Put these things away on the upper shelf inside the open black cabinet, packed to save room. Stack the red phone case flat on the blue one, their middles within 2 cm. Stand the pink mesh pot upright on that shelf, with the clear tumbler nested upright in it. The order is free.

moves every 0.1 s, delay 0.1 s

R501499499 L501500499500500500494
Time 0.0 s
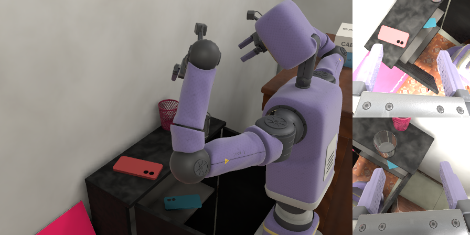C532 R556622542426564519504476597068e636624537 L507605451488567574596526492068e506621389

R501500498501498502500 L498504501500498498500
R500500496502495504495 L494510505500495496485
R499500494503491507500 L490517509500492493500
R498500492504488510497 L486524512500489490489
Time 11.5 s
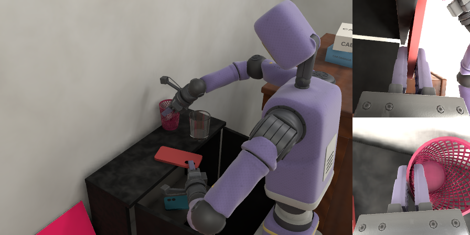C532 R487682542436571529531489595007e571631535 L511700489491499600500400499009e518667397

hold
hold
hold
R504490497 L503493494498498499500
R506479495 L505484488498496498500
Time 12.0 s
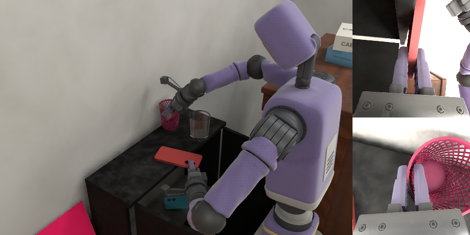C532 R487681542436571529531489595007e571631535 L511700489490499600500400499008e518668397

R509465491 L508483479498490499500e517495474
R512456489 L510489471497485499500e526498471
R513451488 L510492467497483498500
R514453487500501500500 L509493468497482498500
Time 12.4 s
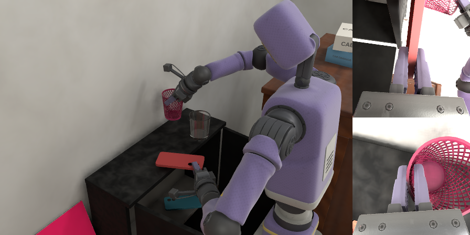C532 R491665538436571529531489595007e575623537 L514695478474505596497400504008e525665385

R520463481500503500500 L508493468497481498500
R528475474500506499500 L508494468496481498500
R534487469500508498500e506485499 L508498469495481498500
R536497466500509498500e500487496 L507505474495482497500
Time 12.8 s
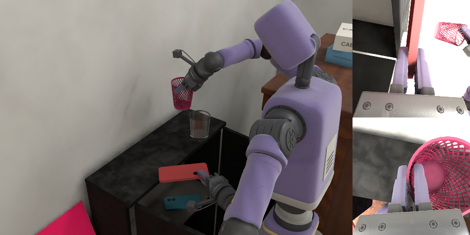C532 R501651529438571533536489592007e580614538 L517692464449512585492401509008e532660376

R537501465499510498500e496488494 L505518484494483496500
R537503465499510498500e491491492 L502531495493485494500
R534510465498510496500 L500542507492488492500
R529518464497509495500 L498549516491491491500
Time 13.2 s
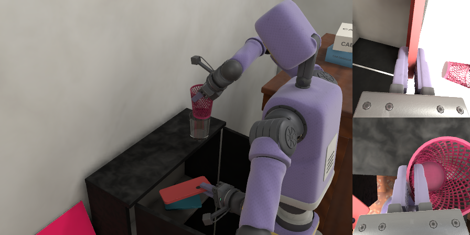C532 R516652513445573541549489586007e579609536 L518702459431524569481403515008e540665376

R518530467495508494500 L497550520491493491500
R508540471493506493500 L496550520492493491500
R500545476492504493500 L497551520492493491500
R494546481491502493500 L498551519491494491500
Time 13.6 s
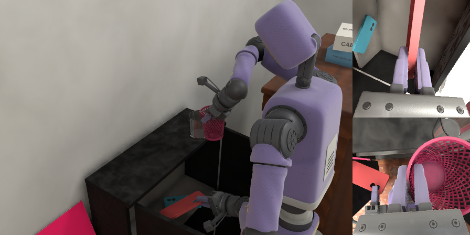C532 R522667500457581540557491581007e568613530 L516725468428541556467409524008e548679389

R491547483491501493500 L498550519491494491500
R491547483491501493500 L498547518492494492500
R491546483491501494500 L498537515494495493500
R491543484492501494500 L499525509495496495500
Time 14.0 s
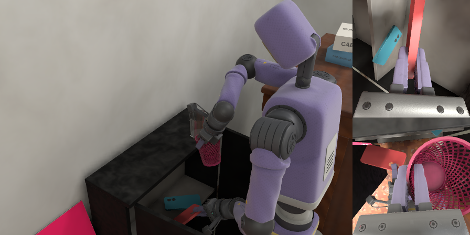C532 R517688492467590529559495581007e560626525 L515746477429555544454417531008e551687408

R493534487493501495500 L501513504
R496522491495500497500 L501504501
R499511495
R500503498499500500500 L501499499500500500500
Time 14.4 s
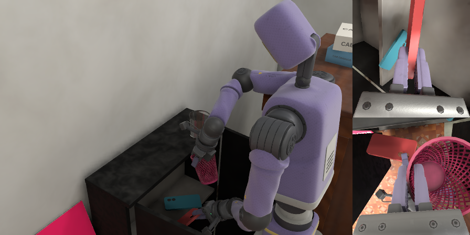C532 R514701487473594522559498581007e557637520 L515752478430559540450419532008e552688417

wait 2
L500499500
hold
L500499500
L499499500
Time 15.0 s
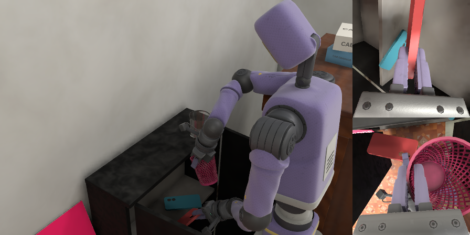C532 R514701487473594521559499580007e557637520 L514752478430559540450420532008e552688416

hold
hold
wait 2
Le496502499
R501499500
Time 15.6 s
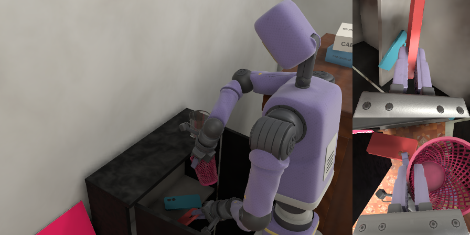C532 R514701487473594521559499580007e557637520 L514752478430559540450420532008e552688416

Re498500501 Le498506496
Re498501502 Le499509494
Re499504503 Le499510494
R501498500e499505503 L500498500e498510494
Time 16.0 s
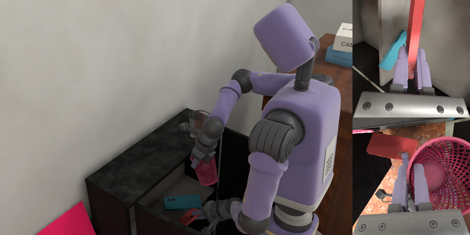C532 R514701487473594521559499580007e557638520 L514752478430560540450420532008e551690414

Re499506503 Le498512493
Re499507503 Le498514493
Re499508503 Le498515493
Re498509504 Le498516493
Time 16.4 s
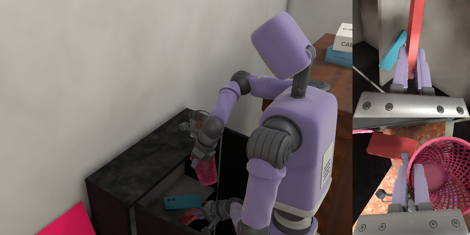C532 R514701487473594521559499580007e556640522 L514752478430560540450420532008e550696411

Re498509504 L501498500e498518493
Re498510504 Le497519493
Re498510504 Le497519495
Re498510503 Le497519496
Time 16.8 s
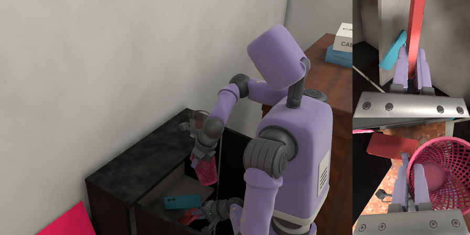C532 R514701487473594521559499580007e555644523 L514751478430560540450420532008e549703407

Re498511503 Le497519496
Re498511503 Le497519497
Re498511503 Le498519498
Re498511502 Le498519499
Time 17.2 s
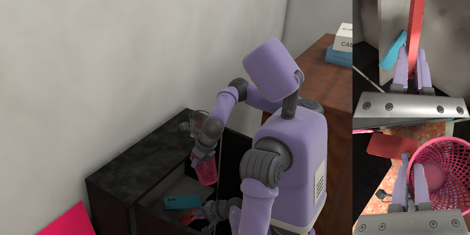C532 R514701487473594521559499580007e555649525 L514751478430560540450420532008e548711404

Re498511502 Le497519499
R501499500e498511502 Le497519500
Re498511502 Le498520501
Re498511502 Le498521502
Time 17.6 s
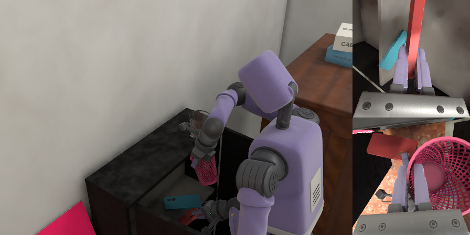C532 R514701487473594521559499580007e554653526 L514751478430560540450420532008e548720403

Re498512501 Le498521502
Re498512501 Le498521503
Re498512501 L500500500e498521504
R501500500e498511501 Le498520505
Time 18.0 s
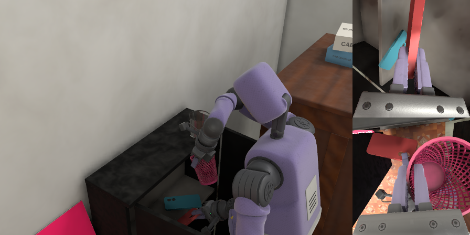C532 R514701487473594521559499580007e553658526 L514751478431560540450420532008e547729404

Re498510500 Le499517505
Re498508500 L501500500e499514505
Re499507500 Le498511504
Re499506500 Le499509504
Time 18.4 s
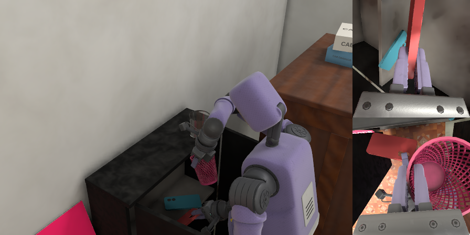C532 R514701487473594521559499580007e552661526 L514751478430560540450420532008e547736405

R501501500
Re499504501 L501501500e499505503
hold
L501500500
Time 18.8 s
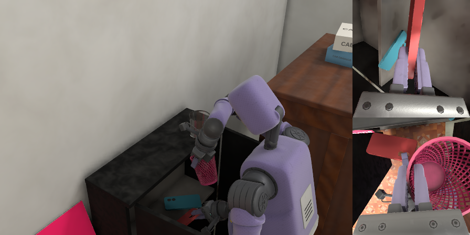C532 R514701487473594521559499580007e552663526 L514752478430559540450420532008e547739406

hold
hold
L499509506501501502500
L495520513503502504500
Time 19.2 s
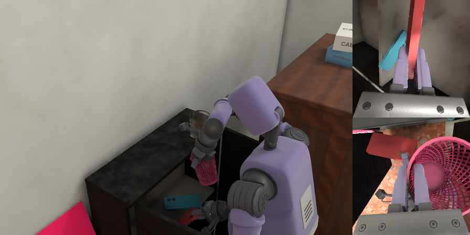C532 R514701487473594521559499580007e552663526 L514752479430559541450419532008e547739406

L492530520504503506500
L491537525505504507500
L493538532505506508500
L497533537504509508500
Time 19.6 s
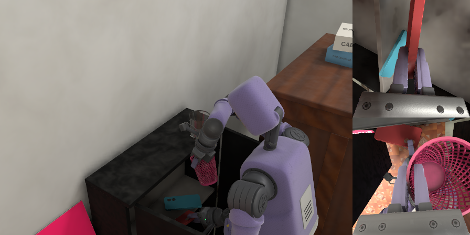C532 R514701487473594521559499580007e552663526 L510766488427549547460413529008e545740409

L502524541503512507500
L507516543501515507500
L510508544500516506500
L513504545499517505500
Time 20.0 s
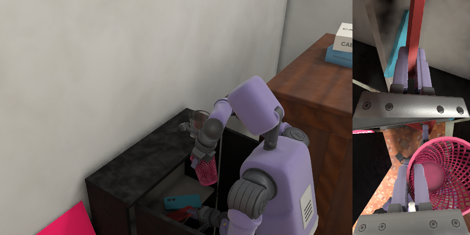C532 R514701487473594521559499580007e552663526 L511776507432539562476408531008e543743422

L514502545499517506500
L513501543499516506500
L511500536499514505500
L509500526499511503500
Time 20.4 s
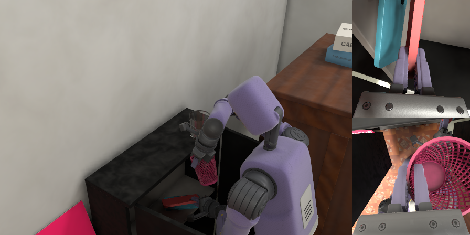C532 R514701488473594521559499580007e552663526 L517777526446535576492407537008e540742435

R501499499 L505500514
hold
hold
hold
L501503501
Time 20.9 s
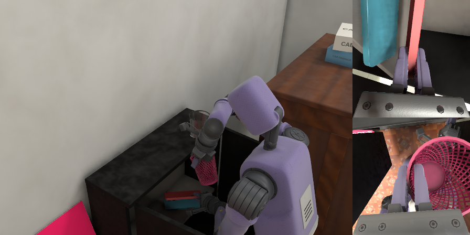C532 R514701487473594521559499580007e552663526 L518778531451534580496407538008e539741441

L501507502
L500509502
L500510502
L500509501
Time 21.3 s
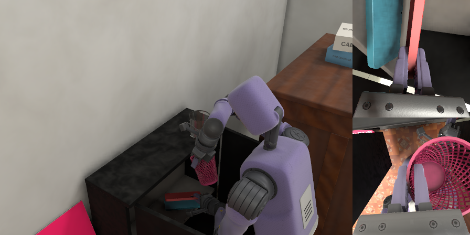C532 R514701487473594521559499580007e552663526 L518781532450534580496407537008e540740444

L500507501
hold
hold
hold
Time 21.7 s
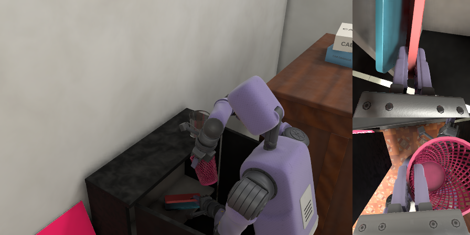C532 R514701487473594521559499580007e552663526 L518784533450534580496407537008e540739447

L501500499499500500510
L501500499499500500507
hold
hold
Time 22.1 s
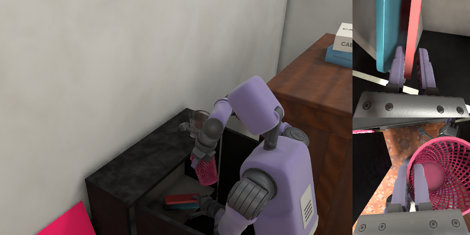C532 R514701487473594521559499580007e552663526 L518784533450534580496407537015e540739446

L500499500498500500504
L500499500494500500500
L500499501491500499509
L500499501490500499500
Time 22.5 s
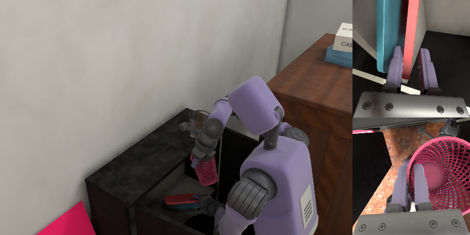C532 R514701487473594521559499580007e552663526 L518784533450539577496410543024e540739447

L500499500490500499504
L501499498490500499500
L501499494493500500500
L501499489497500500500
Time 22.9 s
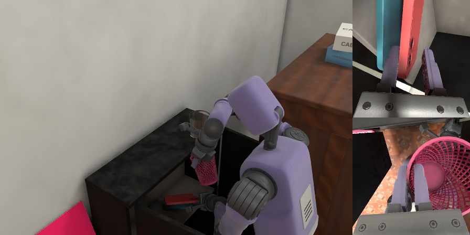C532 R514701488473594521559499580007e552663526 L518784533451551571495417556028e541739447

L502499487
L502498486
L502495485
L501490483
